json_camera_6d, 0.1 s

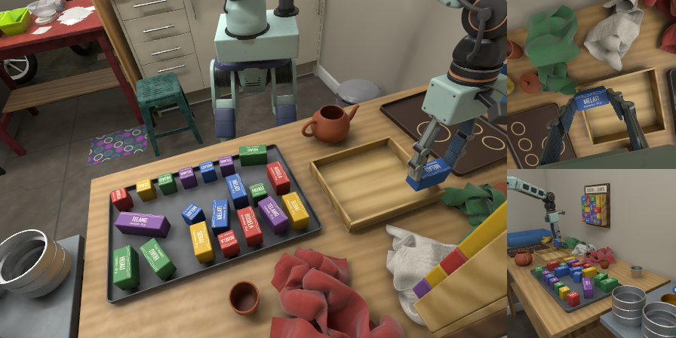R 359 -9 553, 12 73 67, -94 29 -15, 70. Camera 1352, -8 -65 -75
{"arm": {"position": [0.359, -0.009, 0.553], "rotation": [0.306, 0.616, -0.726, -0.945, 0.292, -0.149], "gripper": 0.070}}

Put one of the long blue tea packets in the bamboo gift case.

{"arm": {"position": [0.359, -0.002, 0.559], "rotation": [0.306, 0.621, -0.722, -0.944, 0.294, -0.147], "gripper": 0.067}}
